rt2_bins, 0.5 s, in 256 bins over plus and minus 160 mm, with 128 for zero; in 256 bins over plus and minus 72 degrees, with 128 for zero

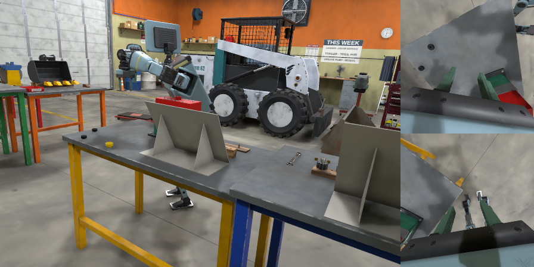R 388 31 1068, 0 0 -100, 0 -100 0, 58. L 469 370 1047, -1 0 -100, -100 -4 1, 52. Base. Camera 541 2148 1269, -30 -91 -27, -95 30 6

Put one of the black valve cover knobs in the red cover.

0 128 128 128 128 128 128 121 217 138 76 129 128 133 135 128 128 128
